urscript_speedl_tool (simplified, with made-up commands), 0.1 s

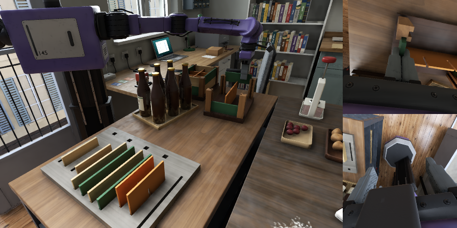R -672 33 544, 0 100 0, -97 0 22, 94. L 333 317 920, 0 100 0, -49 0 -87, 6. Base. Camera 446, -2 48 88, 100 4 0

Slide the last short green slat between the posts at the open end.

right: speedl(in_tool([0.000, 0.000, 0.000, 0.00, 0.00, 0.00]), a=5)
right: rq_move(0)
left: speedl(in_tool([0.000, 0.000, 0.130, 0.00, 0.00, 0.00]), a=5)
left: rq_move(255)
set_base([0.000, 0.000, 0.00])
